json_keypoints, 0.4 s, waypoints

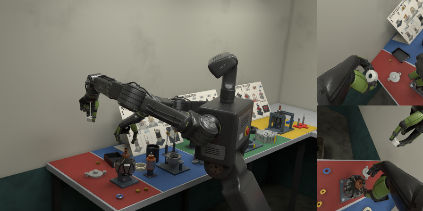R 454 130 213, 1 0 -100, 86 51 0, 44, tips 15 17 124, 24 76 125, 6 76 125, -10 40 66, -21 39 59. L 599 209 321, -1 0 -100, -81 59 1, 32, tips 16 -23 124, 25 -69 125, 7 -71 125, -10 -42 56, -22 -42 51. Base. Camera -454 1569 854, 45 -86 -26, -88 -47 6
{"right": {"points": [452.8, 130.9, 333.0, 426.0, 114.0, 212.8, 481.3, 146.9, 213.1], "thumb": [15.2, 17.1, 124.1], "index": [24.0, 76.4, 125.4], "middle": [6.0, 76.5, 124.9], "ring": [-9.9, 40.0, 65.8], "little": [-21.5, 39.1, 59.4]}, "left": {"points": [600.4, 209.0, 440.9, 578.1, 224.4, 321.2, 620.0, 193.9, 320.7], "thumb": [15.7, -23.2, 124.2], "index": [24.7, -68.9, 125.3], "middle": [6.7, -71.1, 125.2], "ring": [-10.5, -42.0, 56.3], "little": [-22.0, -42.0, 50.9]}, "base": [0.0, 0.0, 0.000]}

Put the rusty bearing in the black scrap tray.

{"right": {"points": [450.7, 134.5, 277.9, 429.4, 120.9, 157.8, 473.4, 147.2, 158.0], "thumb": [15.2, 26.1, 124.0], "index": [24.0, 67.4, 125.4], "middle": [6.0, 68.5, 124.9], "ring": [-10.0, 40.5, 65.9], "little": [-21.2, 39.0, 59.8]}, "left": {"points": [600.5, 209.1, 440.9, 584.2, 220.1, 321.1, 613.9, 198.4, 320.7], "thumb": [20.6, -66.7, 104.5], "index": [20.9, -46.6, 118.1], "middle": [5.6, -48.4, 115.9], "ring": [-10.7, -42.2, 56.2], "little": [-21.6, -42.0, 50.8]}, "base": [-0.2, 0.0, 0.000]}
